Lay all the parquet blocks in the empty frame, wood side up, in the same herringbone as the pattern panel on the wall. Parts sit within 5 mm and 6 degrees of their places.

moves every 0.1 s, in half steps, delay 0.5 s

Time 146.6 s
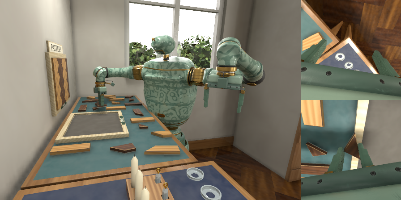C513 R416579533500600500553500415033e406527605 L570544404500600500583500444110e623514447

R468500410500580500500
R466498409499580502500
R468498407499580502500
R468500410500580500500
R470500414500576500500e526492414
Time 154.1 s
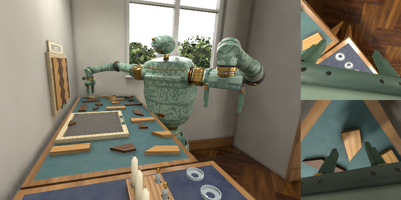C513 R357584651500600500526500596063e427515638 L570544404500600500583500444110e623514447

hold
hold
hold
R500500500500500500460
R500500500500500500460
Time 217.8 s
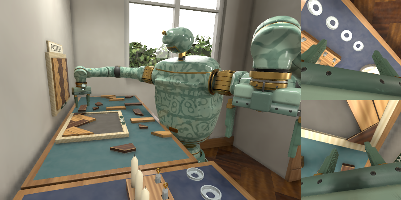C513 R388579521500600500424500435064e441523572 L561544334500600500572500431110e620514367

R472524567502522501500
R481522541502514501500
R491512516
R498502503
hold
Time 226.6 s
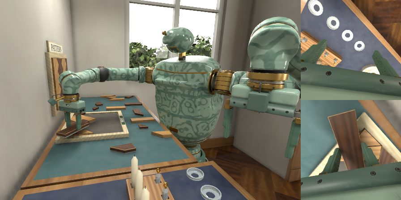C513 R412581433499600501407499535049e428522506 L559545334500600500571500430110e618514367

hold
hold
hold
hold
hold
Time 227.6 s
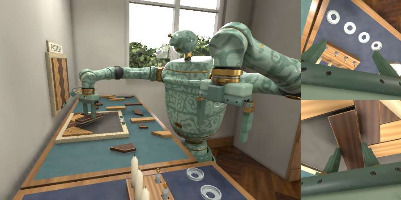C513 R417580472499600501414499551049e444522539 L546544349500600500558500419110e610514371

R499518502
R496506499
R497500498
R496498499
R497498500
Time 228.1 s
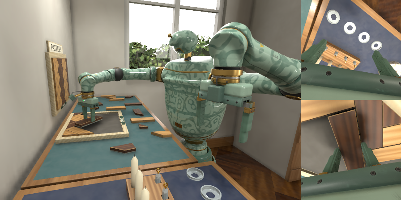C513 R417585471499600501414499551049e444525537 L546544349500600500558500419110e610514371

hold
hold
R500500500500500500515
hold
hold
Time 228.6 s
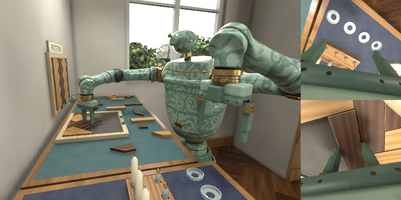C513 R416588470499600501414499551049e445526536 L546544349500600500558500419110e610514371

hold
R502488501
R502466501
R502454514500502500500
R502456537500506500500
R504468564500508500500
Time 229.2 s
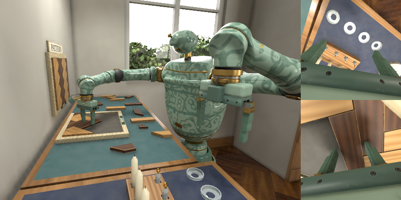C513 R415588470499600501414499551064e445526536 L546544349500600500558500419110e610514371

R505484589500510500500
R506494608500514500500
R506498618500516500500
R507500623500516500500
R507500626501516498500
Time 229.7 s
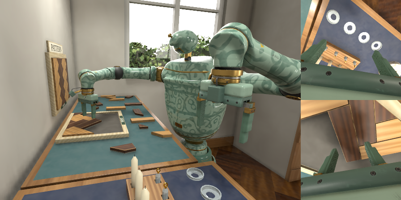C513 R416580475499600501415499553064e444522540 L546544349500600500558500419110e610514371

R507500626501516498500
R506500628501516498500
R507500629500516500500
R509500627500516500500
R507498626503516500500
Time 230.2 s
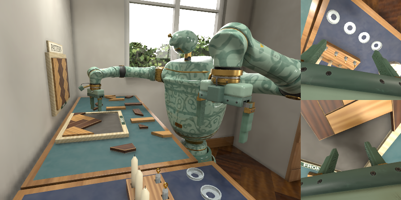C513 R417579505498600500423499564064e447521568 L546544349500600500558500419110e610514371

R505498625503516500500
R507500626501516498500
R507500626500516500500
R507500626500516500500
R508498624501516498500
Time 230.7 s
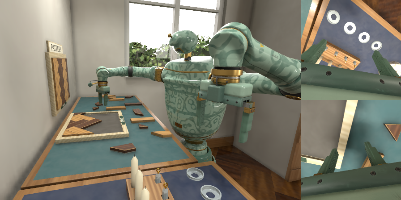C513 R419579538499600500433499574064e461522595 L546544349500600500558500419110e610514371

R507498623503516500500e557506534
R505500625502516501500e551508526
R507500623500516500500e549504522
R507498623500516500500e538500516
R507498623500516500500e529498512
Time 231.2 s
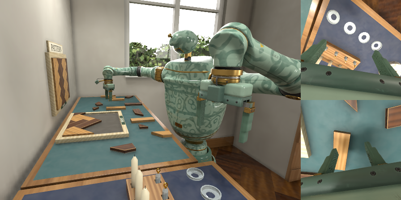C513 R421579572500600500445500584064e480523612 L546544349500600500558500419110e610514371

R507498623502516501500e521496509
R506502620502514501500e509496504
R505506612502514501500e502498501
R503514595500512500500e492502497
R501524574500510500500
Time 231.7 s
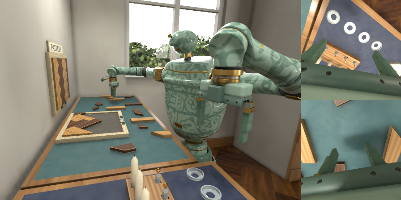C513 R423579602500600500457500590064e494524619 L546544349500600500558500419110e610514371

R500524546503506500500
R500512520
hold
hold
hold
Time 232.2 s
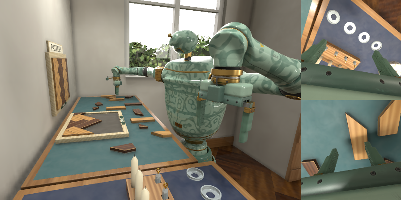C513 R425580633500600499469501595064e496524620 L546544349500600500558500419110e610514371

hold
R502522501500502500500
R504544501500504500500
R503546502500504500500
R502534501
R500518500
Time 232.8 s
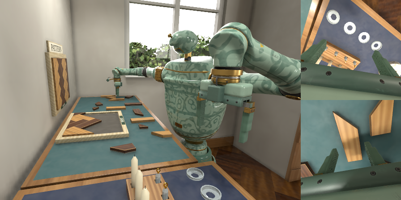C513 R425583639500600500472500596064e495524619 L546544349500600500558500419110e610514371

hold
hold
hold
R502498501500500500460
R502498501500500500460
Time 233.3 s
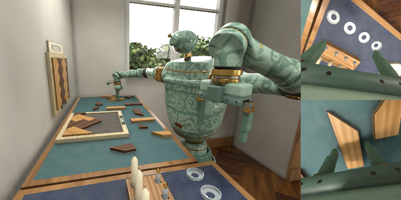C513 R425591639500600500474500596064e494526619 L546544349500600500558500419110e610514371

R500500500500500500460
R500500500500500500490
R501482498500500500490
R500452500500500500490e509494502
R503434487500496500500
R502434464500488500500
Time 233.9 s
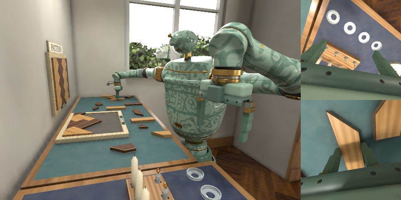C513 R425593639500600501474500596049e494526619 L546544349500600500558500419110e610514371

R504454435500476500500
R504478410500468500500
R504494390500462500500e508502503
R505500378498456499500e500506500
R504500372498454499500e488502496
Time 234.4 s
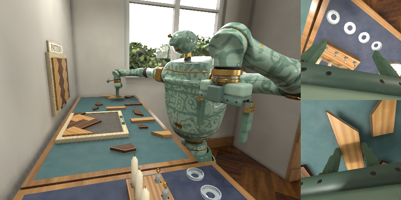C513 R425584638500600500473500596049e495525619 L546544349500600500558500419110e610514371

R505502368498454499500e476500492
R505500368498454499500e463500486
R505500368498454499500e458500483
R505500368498454499500e445500476
R505502368498452499500e437502470
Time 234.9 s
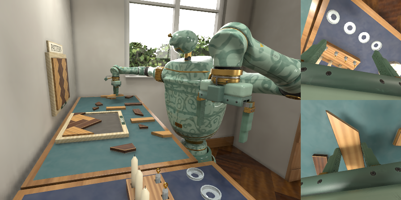C513 R426578613499600501445499584049e498523621 L546544349500600500558500419110e610514371

R504498370500452500500
R504498370500454500500
R505500368498454499500
R504500367498454499500
R504500370498454499500
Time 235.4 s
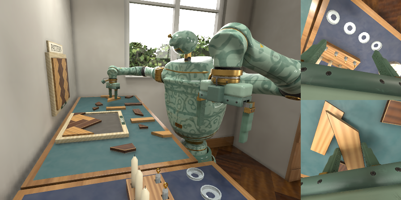C513 R427579579500600501415499553049e489523617 L546544349500600500558500419110e610515371

R504500370498454499500
R504498370497454500500e430496407
R504498370499454502500
R504498370499454502500
R504498370500454500500
